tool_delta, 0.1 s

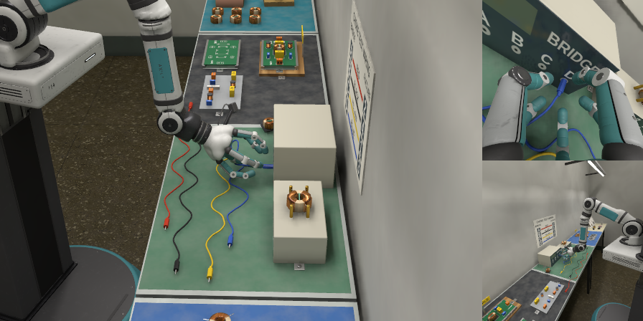R 28 974 1468, 86 50 -4, -20 27 -94, 55, tips 0 -36 146, 34 -11 147, 21 29 146, -21 29 146, -34 -11 147. Base. Camera 1037, -1 55 83, 100 1 0

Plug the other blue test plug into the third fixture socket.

R510501472497496502501t500499500i500500500m500500501r500500500l500500500 B500500500
